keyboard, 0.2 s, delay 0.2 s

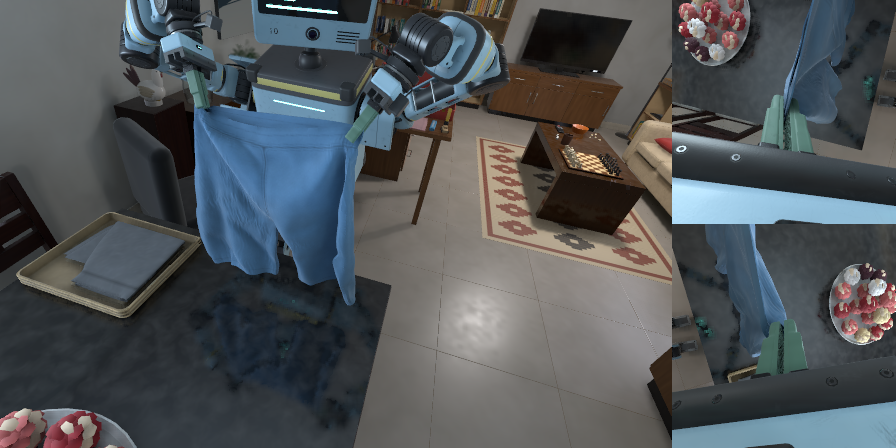R -262 268 748, 28 82 -49, -29 -42 -86, 3. L 60 268 642, -53 82 -23, 29 43 86, 4. Base. Camera 1610, 6 60 80, 100 -10 0

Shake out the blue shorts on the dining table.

R> x3 L> z2
